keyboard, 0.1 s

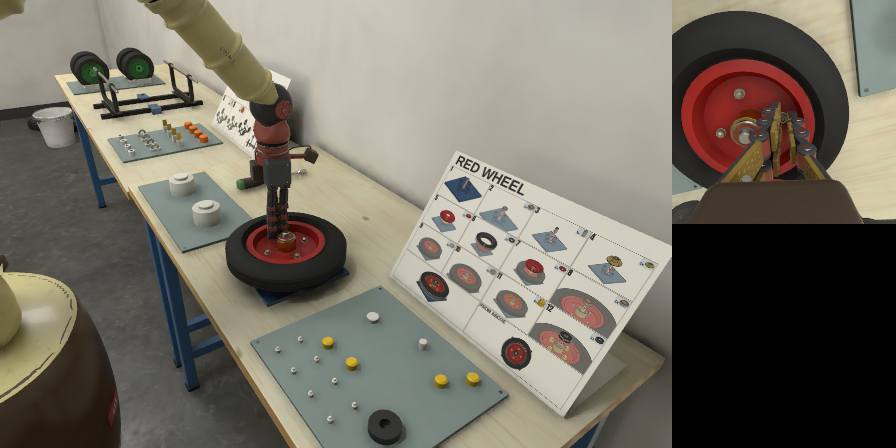R -118 544 879, 0 100 0, -36 0 93, 7. Base. Camera 612, 1 52 86, 100 -3 0

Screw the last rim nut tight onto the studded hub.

> e1 z15
